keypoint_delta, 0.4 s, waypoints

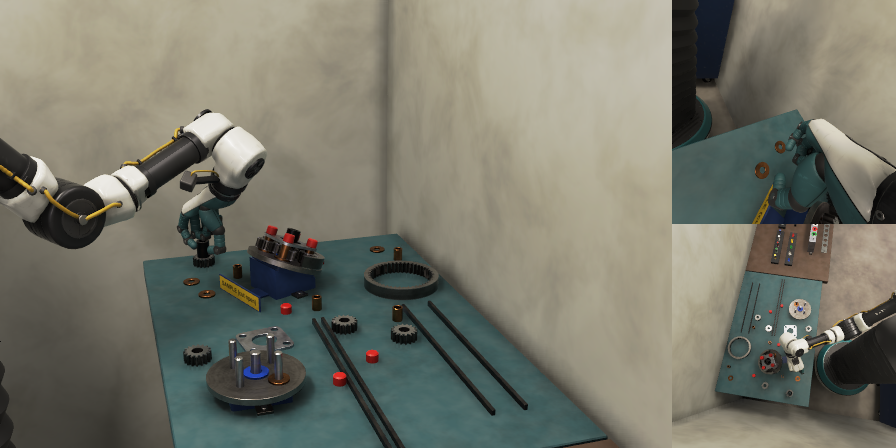R -249 555 1444, 2 100 -2, -74 3 67, 21, tips 17 22 107, 17 72 108, 6 44 74, -10 40 66, -21 40 59. Base. Camera 1491, 0 33 94, 100 1 0

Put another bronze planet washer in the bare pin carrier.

R499592501511500509491500495t499498500i499502500m500500500r500500500l501500499 B500500500
